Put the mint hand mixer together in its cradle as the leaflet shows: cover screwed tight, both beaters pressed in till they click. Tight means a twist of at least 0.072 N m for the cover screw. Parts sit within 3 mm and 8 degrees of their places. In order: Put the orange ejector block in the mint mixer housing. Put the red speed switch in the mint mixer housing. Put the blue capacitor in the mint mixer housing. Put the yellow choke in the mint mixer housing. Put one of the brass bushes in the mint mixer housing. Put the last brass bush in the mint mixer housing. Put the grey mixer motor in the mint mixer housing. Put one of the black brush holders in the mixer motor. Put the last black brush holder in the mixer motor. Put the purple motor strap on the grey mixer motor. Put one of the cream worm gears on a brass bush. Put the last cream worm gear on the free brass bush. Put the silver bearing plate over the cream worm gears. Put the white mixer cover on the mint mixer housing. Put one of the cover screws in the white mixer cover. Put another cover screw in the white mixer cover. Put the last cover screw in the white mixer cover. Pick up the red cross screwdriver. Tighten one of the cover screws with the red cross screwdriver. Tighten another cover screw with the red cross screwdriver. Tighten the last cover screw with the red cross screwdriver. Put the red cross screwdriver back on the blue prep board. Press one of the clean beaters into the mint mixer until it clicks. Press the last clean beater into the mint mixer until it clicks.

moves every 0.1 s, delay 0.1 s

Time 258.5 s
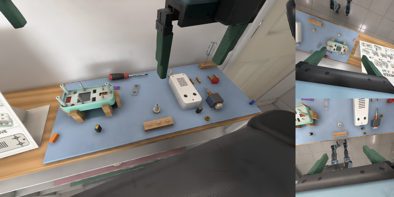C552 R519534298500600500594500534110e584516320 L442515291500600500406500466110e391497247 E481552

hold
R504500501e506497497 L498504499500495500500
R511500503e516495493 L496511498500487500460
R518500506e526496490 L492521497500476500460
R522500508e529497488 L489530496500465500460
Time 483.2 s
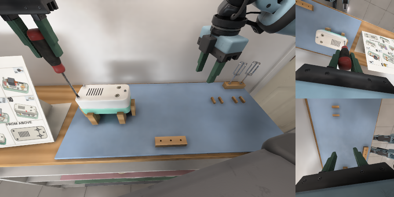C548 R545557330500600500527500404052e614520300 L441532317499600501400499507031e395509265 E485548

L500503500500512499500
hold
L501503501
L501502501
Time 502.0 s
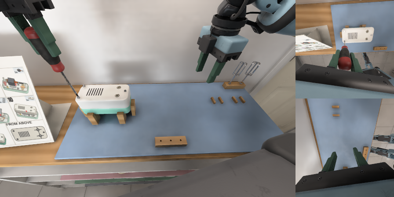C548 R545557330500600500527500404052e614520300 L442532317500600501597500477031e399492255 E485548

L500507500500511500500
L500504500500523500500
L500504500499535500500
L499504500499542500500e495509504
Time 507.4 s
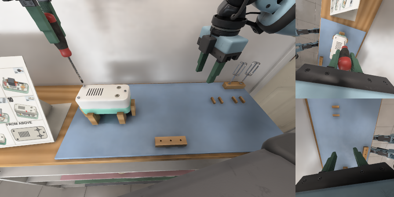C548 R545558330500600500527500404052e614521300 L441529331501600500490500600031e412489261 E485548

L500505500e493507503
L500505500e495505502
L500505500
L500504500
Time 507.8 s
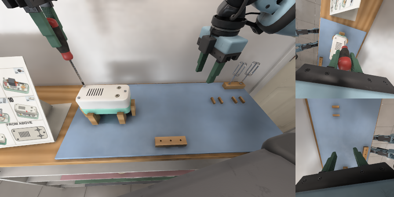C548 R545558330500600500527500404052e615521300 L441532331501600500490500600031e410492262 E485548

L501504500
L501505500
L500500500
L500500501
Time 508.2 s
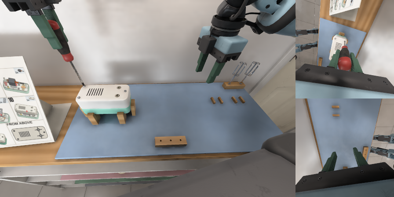C548 R545558330500600500527500404052e614521301 L441532332500600501490499600031e410492262 E485548

hold
hold
hold
hold
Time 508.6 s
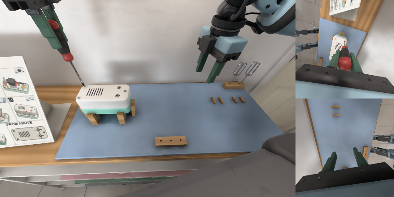C548 R545558330500600500527500404052e614521300 L441532332501600500490500600031e410492262 E485548

L501501500
L501502500500502499500
L501502500500513499500
L501502500500527499500
L501502500500540499500
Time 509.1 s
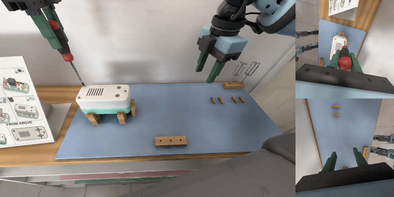C548 R545558330500600500527500404052e614521301 L441532332500600500504499600031e409493263 E485548

L501503500500550499500
L501503500500553499500
L501502500499554498500
L500502500499554498500e497507504
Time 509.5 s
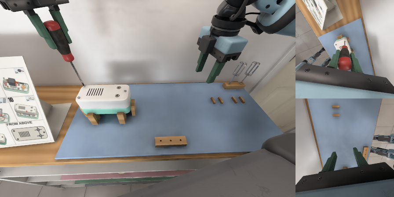C548 R545558330500600500527500404052e614521301 L441532332500600500569500572031e407497265 E485548

L501502500499554499500
L501502499500554499500
L501502499499554499500
L500502499499554499500
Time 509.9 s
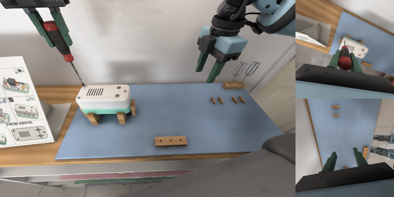C548 R545558330500600500527500404052e614521301 L441533332500600500600500500031e406500266 E485548

L500502499499554499500
L500502499499554499500
L500502500499554500500
L500502500499554500500e500505503
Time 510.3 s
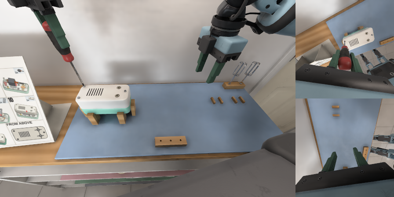C548 R545558330500600500527500404052e614521301 L441533331500600500569500428031e405503268 E485548

L500502500499554500500
L500502500499554500500
L500502500499554500500e500499499
L499502500500554500500
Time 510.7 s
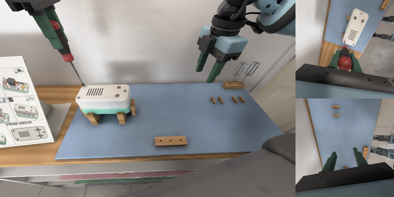C548 R545558330500600500527500404052e614521300 L441532331499600500496500400031e405504269 E485548

L500502500500554500500
L499502500500553500500e498501500
L499502501500553500500e499497498
L500502501500554500500
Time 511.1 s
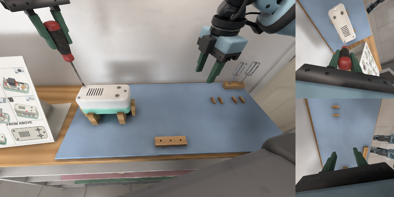C548 R545558330500600500527500404052e614521301 L441533331500600501425500433031e404504268 E485548

L500502501500553500500
L500502501500545500500
L500502501500534500500
L500502501501519499500
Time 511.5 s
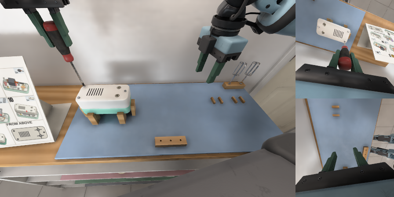C548 R545558330500600500527500404052e614521301 L441533331500600501400500499031e404506269 E485548

hold
L500502501500501499500
L501502501500500500500e500497498
hold
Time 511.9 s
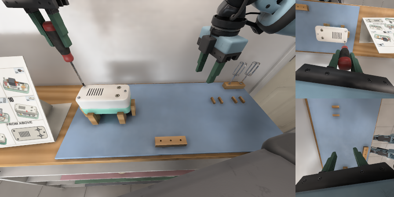C548 R545558330500600500527500404052e614521301 L441533331500600501401500510031e404506269 E485548

hold
L500496501500497499500
L500492501500492499500
L500492501501473500500
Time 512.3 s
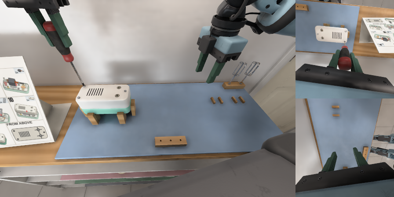C548 R545558330500600500527500404052e615521300 L441532331500600501400500507031e405505269 E485548

L500497500500454500500
L500499499500445500500
L500500500500443500500
L500499500500443500500e503491496
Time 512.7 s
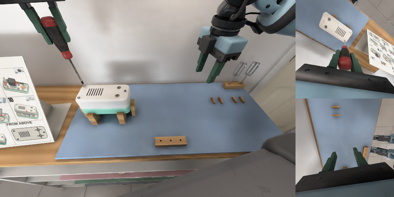C548 R545558330500600500527500404052e614521300 L441530331499600501418500443031e406503268 E485548

L500500500500443500500
L500499499500444500500
L500500499500444500500
L499500500500443500500e504491496
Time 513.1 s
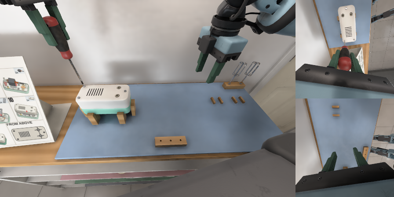C548 R545558330500600500527500404052e614521300 L441530331499600500488500401031e407500267 E485548

L500500500500443500500
L500499500500443500500
L500499500500443500500
L500500500500443500500
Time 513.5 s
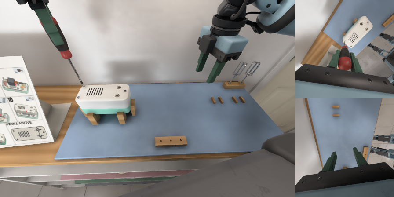C548 R545557330500600500527500404052e614520300 L441530331500600499568499426031e409496265 E485548

L500500500500443500500e504490495
L500500500500443500500
L501499500500444500500
L500500500500443500500
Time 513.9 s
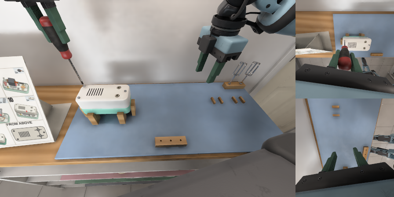C548 R545558330500600500527500404052e614521300 L441530331501600499600499503031e410493263 E485548

L500500500500443500500e506489494
L500500500499443500500
L500499500499443500500
L500500500500443500500
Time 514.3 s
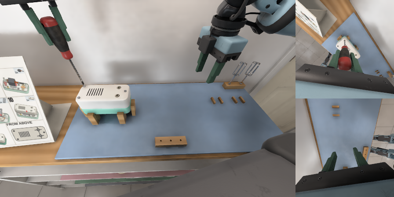C548 R545558330500600500527500404052e614521301 L441530331502600500563499577031e413489261 E485548

L499500500500447501500
L499499500500467500500
L500499500500488500500
hold
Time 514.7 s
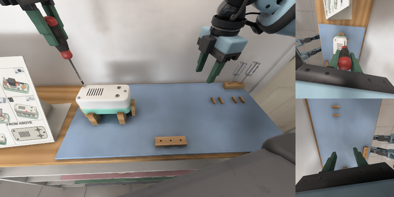C548 R545558330500600500527500404052e614521300 L441530332502600501507499600031e414487260 E485548

hold
L500501500
L500502500
L500506500
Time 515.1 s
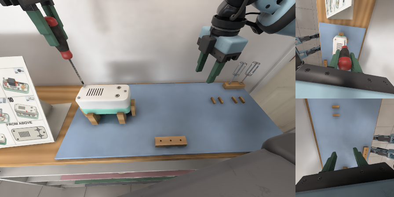C548 R545558330500600500527500404052e614521300 L441531332501600501507499600031e414487260 E485548

L500509500500504500500
L500507500500524500500
L500503500500545499500
L500503500500556499500
